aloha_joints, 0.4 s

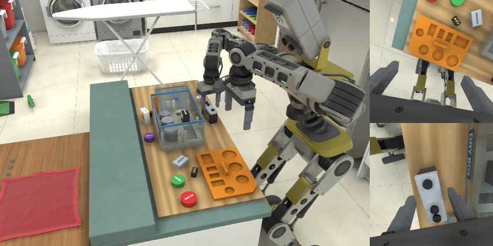R joints 91 78 -90 138 -88 91 -29, 293 -268 82, 0 0 -100, 100 -2 0, 56. L joints 130 33 -101 99 -55 96 -115, 387 117 283, 0 0 -100, 0 -100 0, 110. Torso joints 309. Base. Camera 864 890 871, -30 -77 -56, -93 37 -2
[2.276, 0.577, -1.764, 1.733, -0.963, 1.680, -2.009, 1.00, 1.596, 1.356, -1.563, 2.410, -1.541, 1.587, -0.500, 0.51, 0.309, 0.000, 0.000, 0.000]

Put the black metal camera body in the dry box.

[2.276, 0.577, -1.764, 1.733, -0.963, 1.680, -2.009, 1.00, 1.572, 1.358, -1.577, 2.412, -1.574, 1.565, -0.500, 0.51, 0.309, 0.000, 0.000, 0.000]
